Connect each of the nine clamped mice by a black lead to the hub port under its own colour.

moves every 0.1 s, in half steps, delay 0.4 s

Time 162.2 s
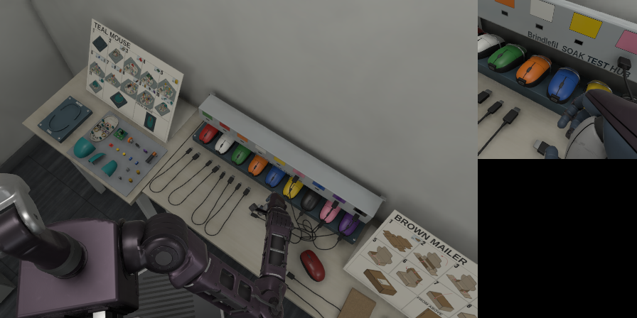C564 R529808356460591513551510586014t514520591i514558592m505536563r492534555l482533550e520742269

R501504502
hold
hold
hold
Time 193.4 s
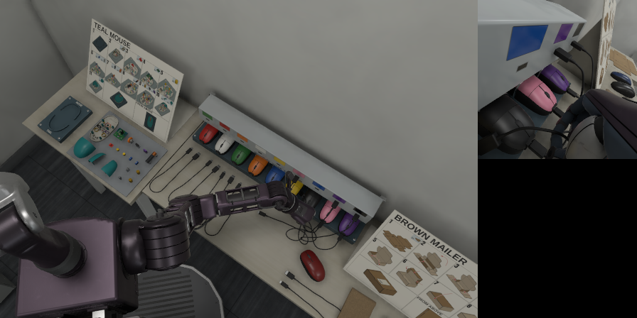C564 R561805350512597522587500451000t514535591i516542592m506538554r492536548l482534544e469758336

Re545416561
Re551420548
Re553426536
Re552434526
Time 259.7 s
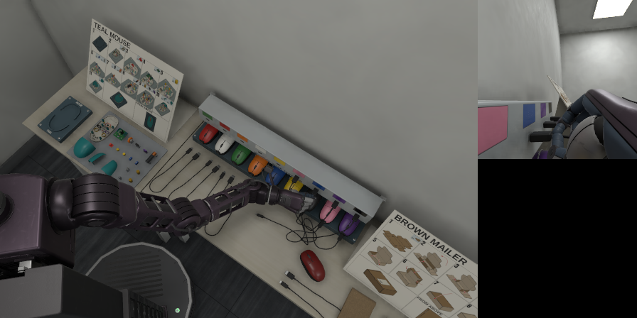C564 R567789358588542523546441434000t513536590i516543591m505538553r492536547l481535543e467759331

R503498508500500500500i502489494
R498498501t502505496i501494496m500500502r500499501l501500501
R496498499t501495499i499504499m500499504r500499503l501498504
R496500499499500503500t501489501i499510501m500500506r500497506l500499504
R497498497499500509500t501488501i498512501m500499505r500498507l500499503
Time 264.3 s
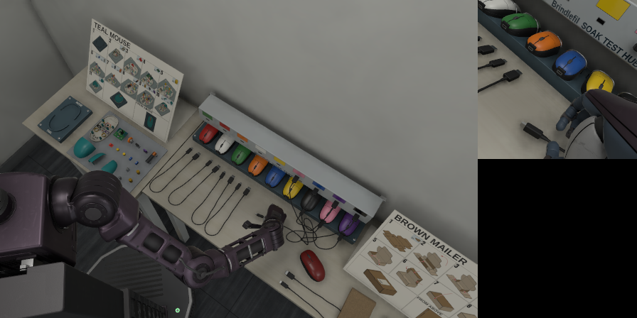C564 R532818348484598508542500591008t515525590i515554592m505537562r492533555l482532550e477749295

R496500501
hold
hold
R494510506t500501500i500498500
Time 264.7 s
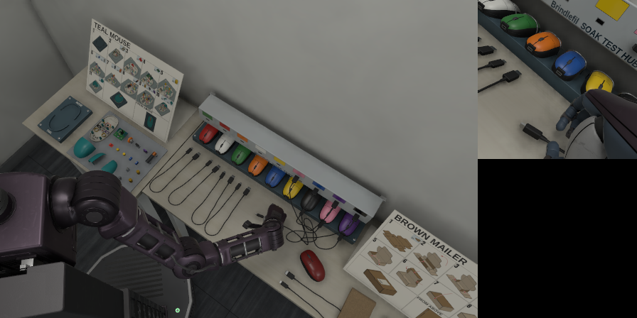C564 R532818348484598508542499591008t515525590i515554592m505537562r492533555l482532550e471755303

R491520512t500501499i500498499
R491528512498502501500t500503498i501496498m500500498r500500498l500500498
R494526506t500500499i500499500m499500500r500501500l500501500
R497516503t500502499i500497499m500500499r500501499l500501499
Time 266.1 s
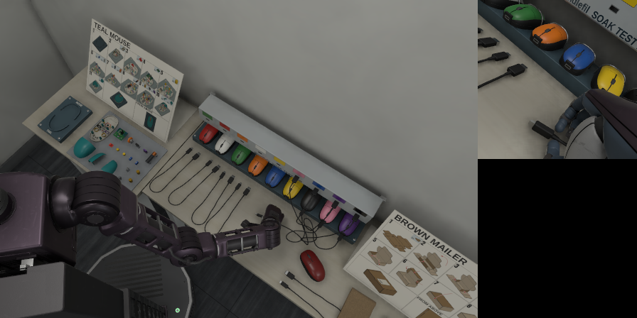C564 R531823350484598507543501590004t515527590i515551592m505537562r492534555l482533550e470758309

Rt500499500i501495499
hold
Rt500501499i500498499
Rt500505498i500498498m500500499r500500499l500500499
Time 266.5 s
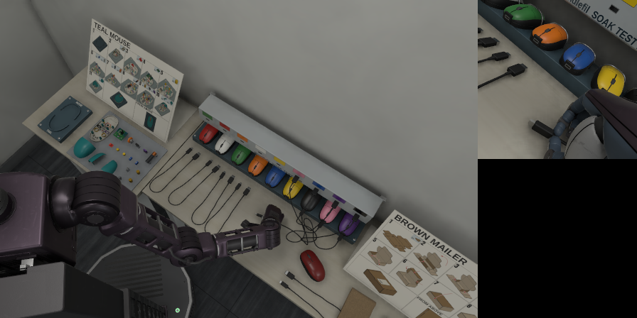C564 R531823350484598507543501590000t515531591i516545592m505537562r492534555l482533550e470758309

R498500501505500507500m500500497r500500498l500500498
R498500501509500520500r500500497
R498498501512500523500m500500497l501500498
R501498502508500516500m500500498l500501498
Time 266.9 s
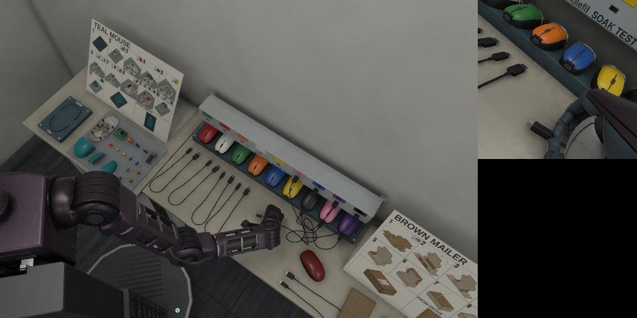C564 R531823350484598507543501590000t515530591i516542592m505537562r492534555l482533550e470758309

R498498501r500501498
Rm500500499
hold
hold
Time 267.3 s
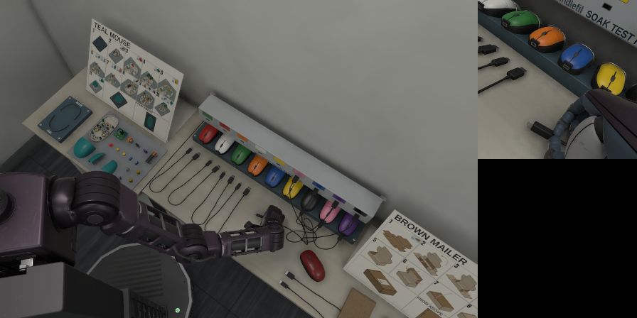C564 R530823350475596512543500590000t515532591i516543592m505537559r492533553l482533548e474755311

R496486501
R492472503
R487462505500506500500
R482462509500514500500e457526485
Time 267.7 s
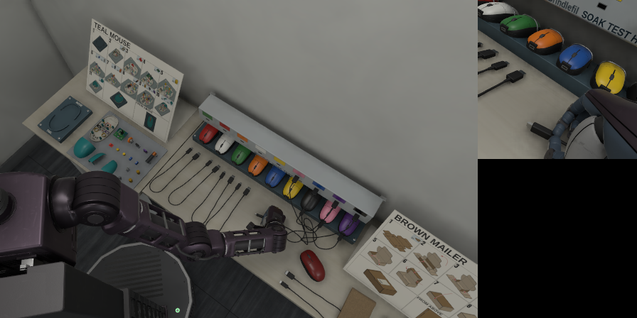C564 R530823350472595513543500590000t515532591i516543592m505537558r492534551l482534546e476754312

R482472510501534502500
R485482512501554502500
R488492513501568504500
R488494515501572504500
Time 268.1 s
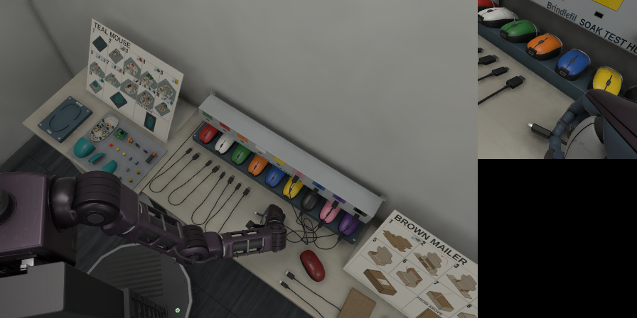C564 R530819350472595513544501590000t515532591i516543592m505537558r492534551l482534546e473756309

R490496514501576504500e420530543
R489496517501576502500t500504498i501496498m500500499e420526562
R489498517501576502500t500505498r500501499l500500499e423520578
R487498517501574502500m500500498r500501498e431512588
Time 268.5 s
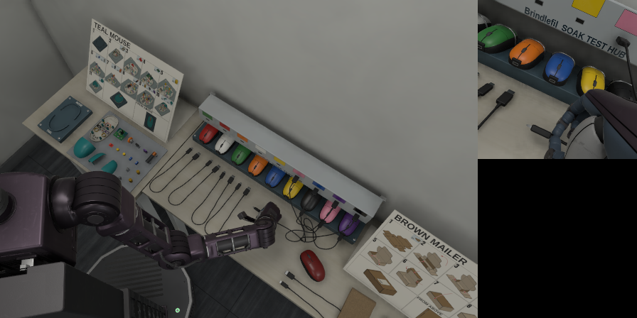C564 R527815352476595521568501573000t515532591i516543592m505537558r492534551l482534546e460762308

R489498517501574504500i501496498l500501498
R487498517499574504500t500504498m500500498
R489498517499576504500r500500499
R490498519499574503500t500505498i500496498
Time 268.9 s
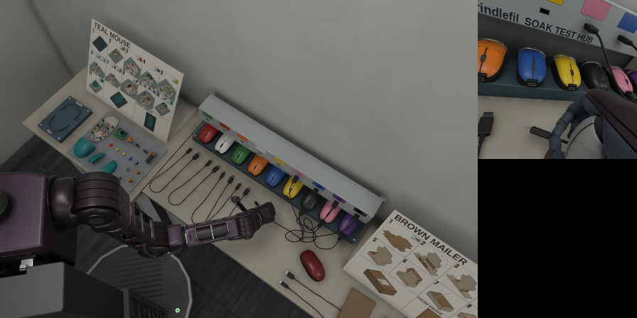C564 R526815355487594531595502533000t515532590i516542591m506537557r492535551l482534546e445767318

R491498518499574503500
R492498520499570503500
R497500522499554503500
R503502527499536503500i500496497
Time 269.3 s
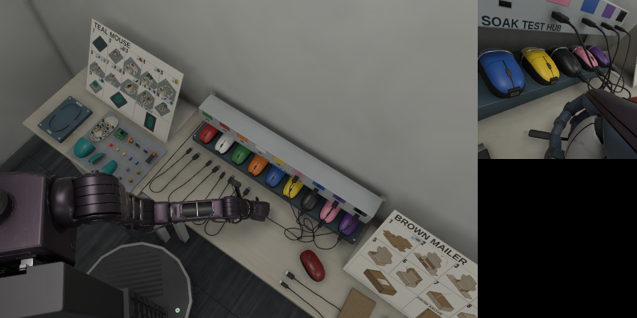C564 R524814358501594535599505485000t515533590i517541591m506537555r492535549l482535544e434767337

R510504528501520502500
R516502528i499497498
R511502519500502500500i499497498
R505500509
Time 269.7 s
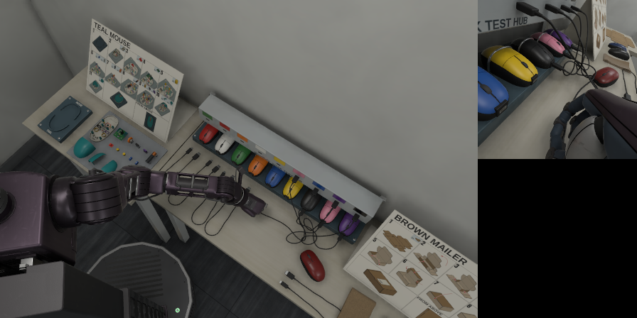C564 R524814361514594532583506444000t514533591i517541591m506537555r492535549l482535544e431758358

Rt501503499i500498499
Rm500500501r500500501l501499501
Rm500500502
Ri500499498r500500502l501499502
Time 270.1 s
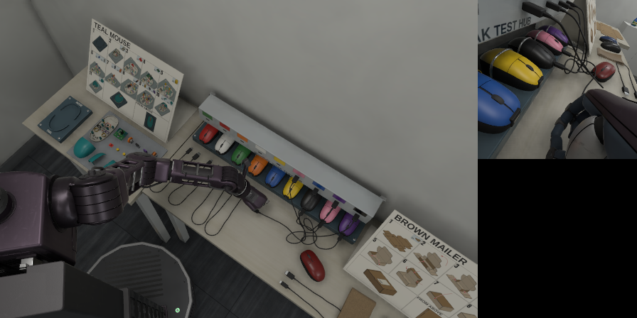C564 R526815366516594530577507437000t514534591i516542591m506537555r492535549l482535544e435754364

Rt501502498i501499498l500500501
R499500498m500500501
hold
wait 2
R499498496497486499500t501501500i500499500m500500501r500499501l500500501
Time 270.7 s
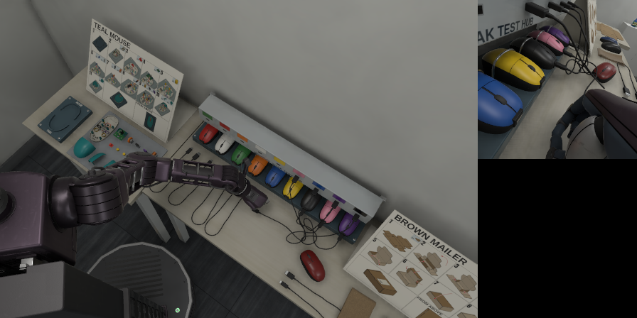C564 R526815366516594530577507437000t514534591i516543591m506537556r492535550l482534546e435754364

R499498492496472499500t501497500i500504500m500500503r500499502
R497500486493454498500t500493500i499509501m500500505r500499504l500500502
R496500482492442496500t500493500i499510501r500499504l500500502
R497500480492434496500i498507501
R497498480492430496500l500499503
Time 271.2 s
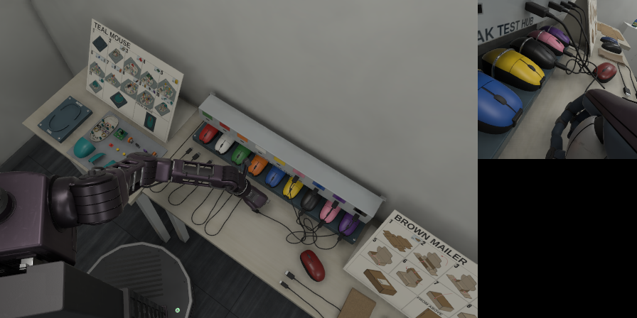C564 R526815366516594530579507439000t514534590i517543591m506537557r492535551l482534546e435754364

R498498482492428496500
R498500484492428496500t501500501i500499500
R500502483492430496500
R502504482494430496500
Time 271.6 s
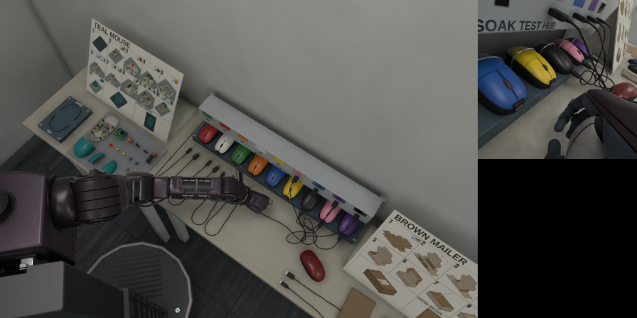C564 R526815363507595529595503468005t514527590i516552592m506537562r492534555l482534548e434762350

R504504482495430498500t500501500e558496405
R506504481497428497500e566488415
R507504483497428497500
R507506485497430497500
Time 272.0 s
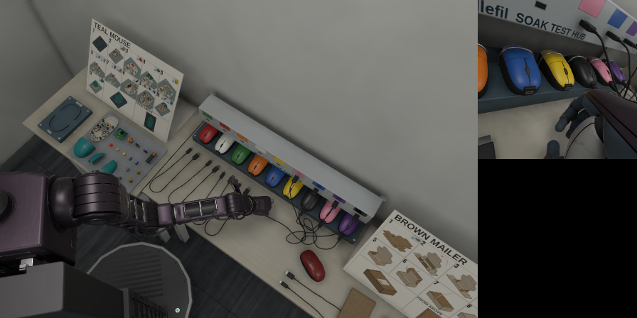C564 R526815360497597524599500514006t515526591i515552592m506537562r492533555l482533550e439768329

R508504487497436497500
R506504487497442497500
R505502490497454497500
R502502493497470499500
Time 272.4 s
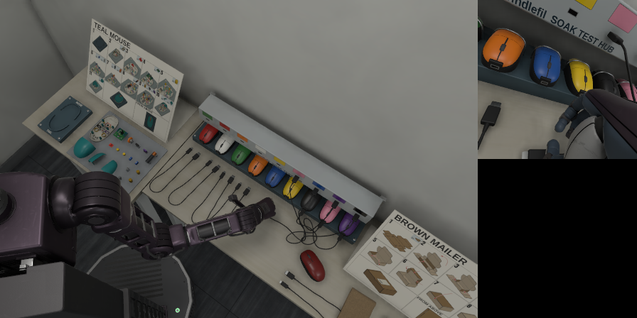C564 R526817356489598517583499556005t515527591i515552592m506537562r492533555l482533550e450766313

R499500498499484498500
hold
hold
hold
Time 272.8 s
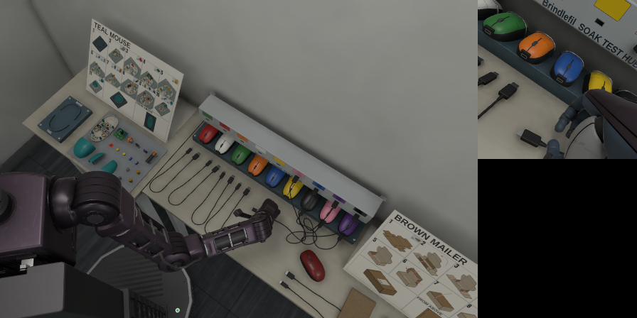C564 R528818353486598510556500583005t515527591i515552592m506537562r492533555l482533550e462761306

hold
hold
hold
R497500503
hold
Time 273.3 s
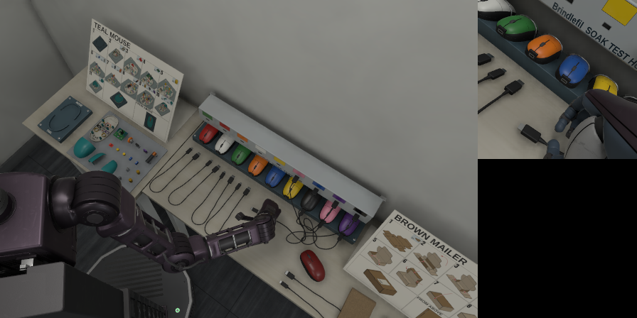C564 R528818353486599509550499587005t515527591i515552592m506537562r492533555l482533550e464760306

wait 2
R493510505499498503500
R487522507499496503500
R487530507
R491528503
R496518501
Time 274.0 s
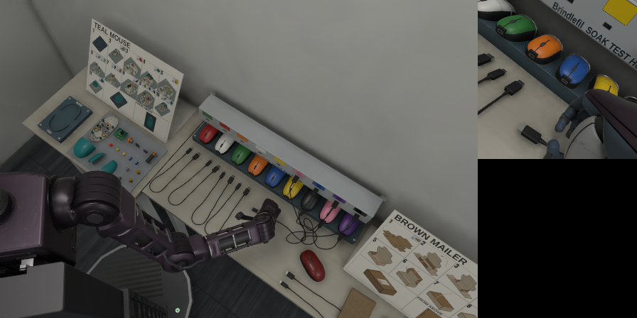C564 R528818353486599509550499587005t515527591i515552592m506537562r492533555l482533550e464760306

hold
hold
hold
Rt499504500i500495500
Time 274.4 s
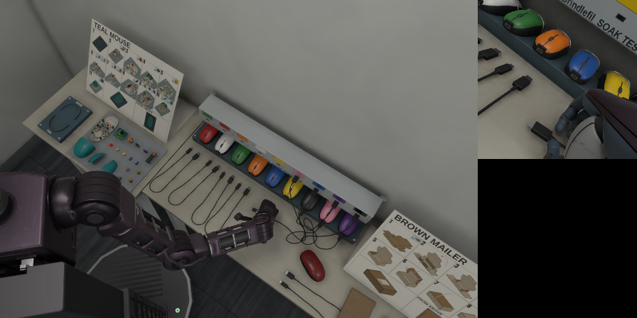C564 R526823354484598508548500588005t515527591i515552592m506537562r492533555l482533550e464760308

hold
Rt500504500i501495500
Rt500503500i500495500
Rt500503500i500495500
Rt500503500i500495499
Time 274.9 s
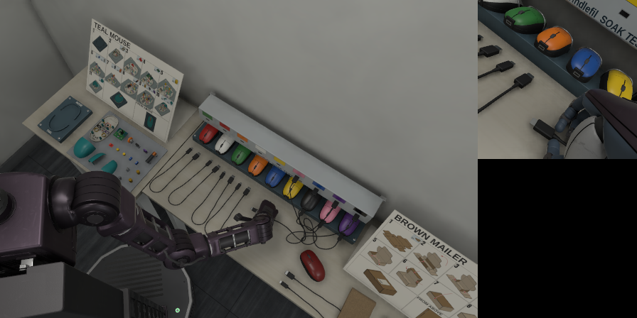C564 R526824354484598508548500588003t515528590i515551592m506537562r492533555l482533550e464760308

Rt500504500i501495499
Ri501495498
Rt500500499i500499499
Rt500503498i501496497r500500499l501500499
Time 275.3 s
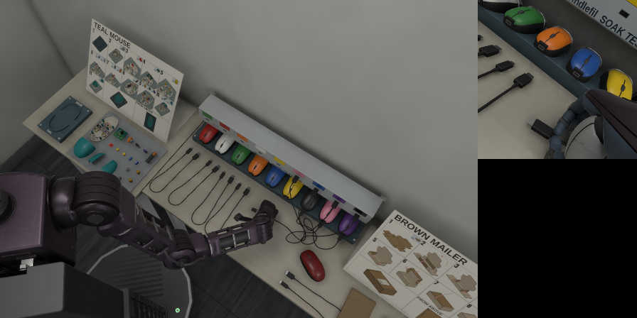C564 R526824354484598508548500587000t514532591i516545592m506537562r492533555l482533550e464760308

Rt500505497i501494496m500500497r500500498l501500498
Rr500500497
R498500501502500506500l500500498
R498500501509500518500m500500497r500500498l500500498
R500500500516500528500r500500498l500500498
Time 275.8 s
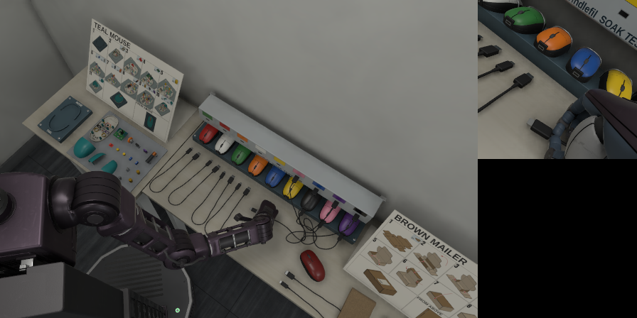C564 R526824354484598508548500587000t515532591i516544592m506537562r492533555l482533550e464760308

R500500500518500532500m500500497r500500498l500500498
R498500501516500526500m500500497r500500498l500500498
Rt500504498i501495497
Rt500503499i501496498m500500499r499501499l500501499
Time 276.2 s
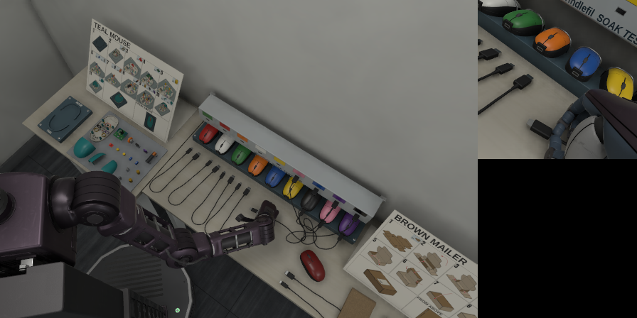C564 R526824354478597511548501587000t515533590i516543592m506537558r492533552l482533547e466760309

Rm500500501
Rl500501500
Rm500500502r500501501
hold
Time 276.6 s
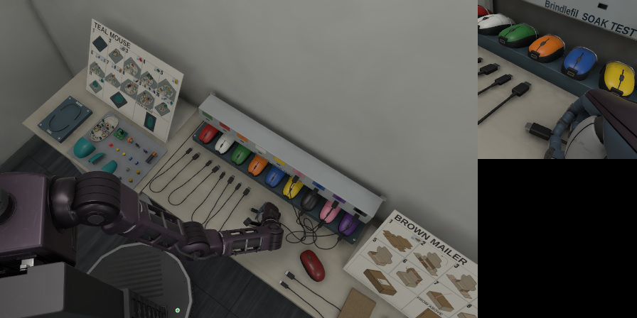C564 R526824354464591520548500588000t515533590i516543592m506537555r492533550l482533545e474755312

R498496501500502500500
R496488501l500500501
R489482506500510500500
R479480512500520500500
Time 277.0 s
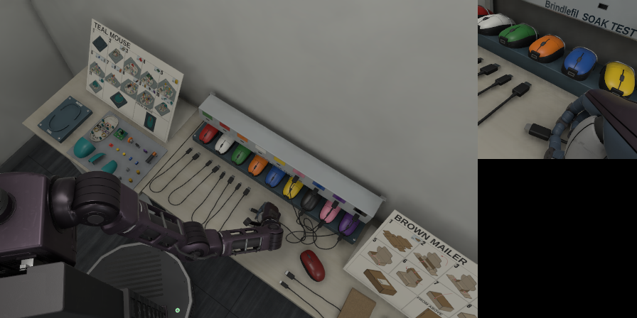C564 R526824354464591519548500588000t515532591i516544592m506537556r492534550l482534545e474755312

R472480516500532500500
R466480518500538500500
R471482519500544500500e419534499
R480484515500550500500e422530513
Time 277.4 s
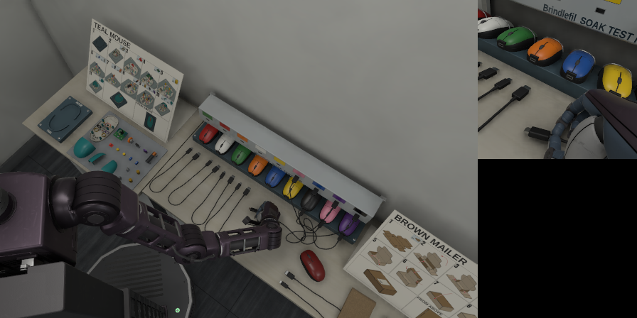C564 R525822355465591521552500586000t515532591i516544592m506537557r492535551l482534546e472756311

R491488512501556502500
R496492508501560502500t500504498
R498494505501562504500
R498494505501562504500
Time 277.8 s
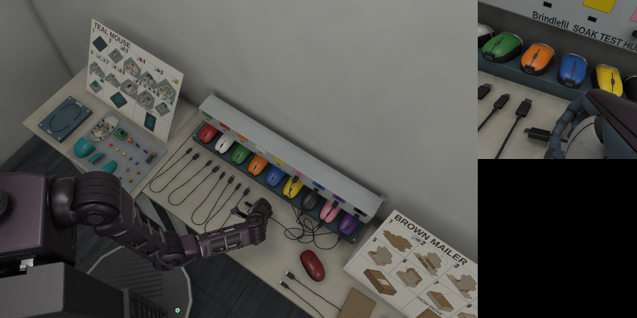C564 R520818358471591529572501570000t515532591i516544592m506537557r492535551l482534546e458763307

R499494504501562504500
R501494504501562502500
R502494506501562502500r500500499l501500499e450498594
R504494505501562502500t500505498i501495497m500500499e457486619
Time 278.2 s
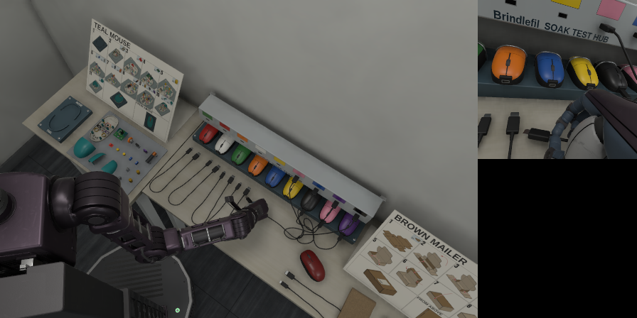C564 R520817360482591538593502537000t515532591i516544592m506537557r492535551l482534546e445767312

R505494507501564502500m500500498r500500498e466472643
R505496507499564503500l500500499e480454653
R503498508499562504500t500505497r500501498e495438654
R503498508499560504500e509428641
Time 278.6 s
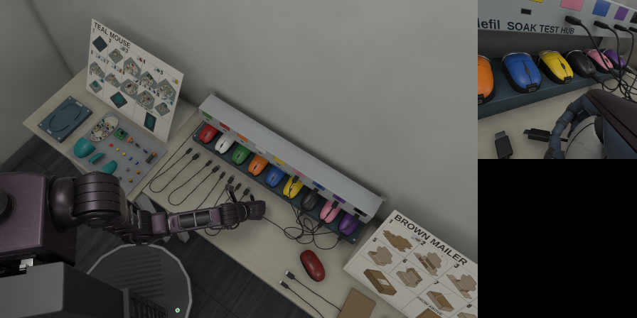C564 R521815360497590544600504498000t515532591i516544592m506537557r492535551l482534546e434769325

R503498509499550504500m500501499l500501499e519434610
R509496514499536503500e526446575
R514498521500520500500e530462549
R518500528t499503498i499496497e530472532
